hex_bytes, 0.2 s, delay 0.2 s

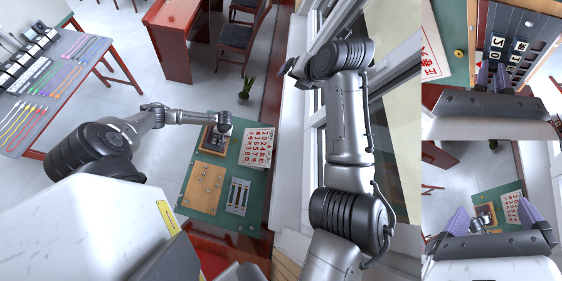R 286 357 372, 5 82 57, 91 19 -36, 94. L 67 765 340, 1 100 -1, -96 1 27, 16. Base. Head 57 68. Camera 874, 0 93 37, 100 0 0

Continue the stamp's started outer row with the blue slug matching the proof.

8008008008008008000007F680982081E82D801EC8800800800800800
